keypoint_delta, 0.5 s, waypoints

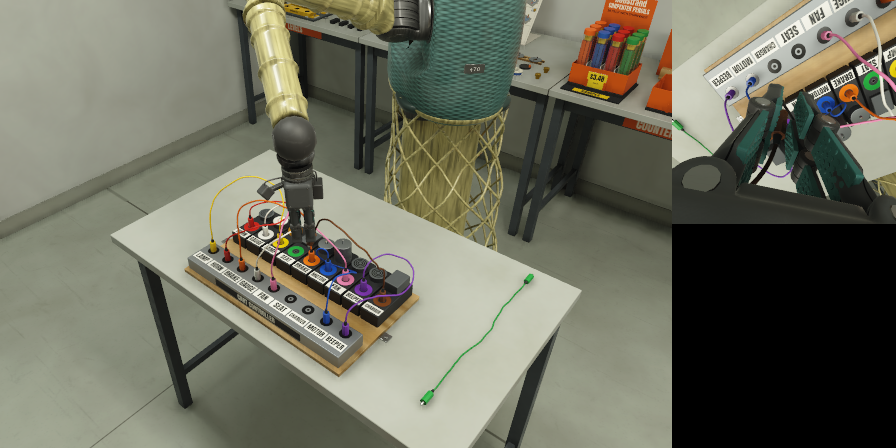R -78 762 983, 4 100 1, -4 -1 100, 14. Base. Camera 1034, -1 60 80, 100 1 0

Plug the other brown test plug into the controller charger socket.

R415614452562489532552490501 B500500499
